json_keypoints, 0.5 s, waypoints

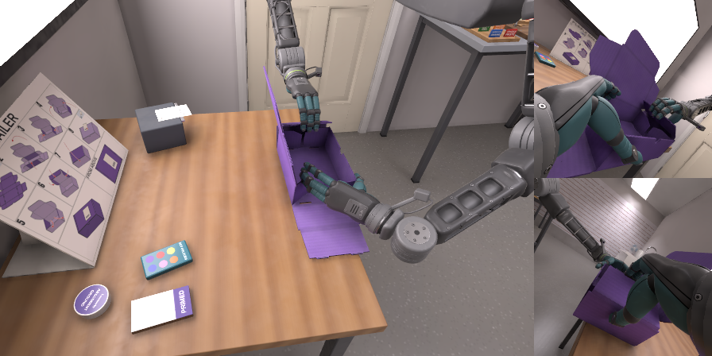R 388 68 807, 11 57 -81, 16 80 58, 64, tips 15 7 124, 21 88 125, 4 84 125, -12 88 122. L 411 238 798, -18 -96 -19, -93 23 -29, 96, tips 15 18 120, 21 -112 121, 6 -114 121, -6 -115 118. Base. Camera 742 674 1275, -26 -67 -69, -94 34 2
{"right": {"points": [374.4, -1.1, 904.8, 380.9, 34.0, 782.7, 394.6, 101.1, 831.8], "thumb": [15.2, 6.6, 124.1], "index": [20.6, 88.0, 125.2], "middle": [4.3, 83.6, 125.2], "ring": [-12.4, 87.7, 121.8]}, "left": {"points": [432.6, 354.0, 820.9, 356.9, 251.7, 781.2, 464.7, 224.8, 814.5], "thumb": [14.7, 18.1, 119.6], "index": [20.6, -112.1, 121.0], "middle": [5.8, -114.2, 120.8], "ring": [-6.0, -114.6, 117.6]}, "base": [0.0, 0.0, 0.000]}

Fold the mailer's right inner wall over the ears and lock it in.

{"right": {"points": [374.0, 11.4, 904.5, 380.7, 46.5, 785.0, 391.6, 102.8, 821.5], "thumb": [15.3, 32.2, 122.0], "index": [20.6, 75.0, 125.2], "middle": [4.3, 81.6, 124.7], "ring": [-12.4, 83.9, 121.8]}, "left": {"points": [431.1, 353.1, 816.3, 353.7, 251.4, 778.7, 462.4, 223.8, 808.4], "thumb": [14.7, 18.1, 118.6], "index": [20.5, -112.5, 120.1], "middle": [4.0, -113.5, 120.7], "ring": [-12.1, -109.1, 120.8]}, "base": [-0.2, 0.0, 0.000]}
